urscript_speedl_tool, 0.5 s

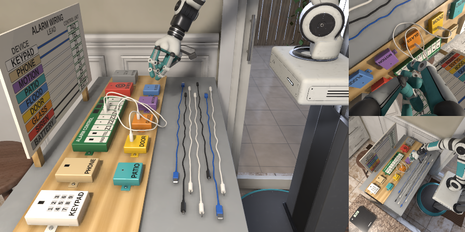R -71 375 970, -45 84 -31, -88 -47 -1, 20, tips 0 32 88, 13 -5 146, -1 -8 126, -8 11 147, 17 5 105. Base. Camera 1377, -1 49 87, 100 1 0

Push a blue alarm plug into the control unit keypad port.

speedl(in_tool([-0.128, -0.064, -0.077, 0.63, -0.43, -0.54]), a=5)
rq_move(217)
set_thumb([0.000, 0.000, 0.000])
set_index([0.000, 0.000, 0.000])
set_middle([0.000, 0.000, 0.000])
set_ring([0.000, 0.000, 0.000])
set_little([0.000, 0.000, 0.000])
set_base([0.000, 0.000, 0.000])
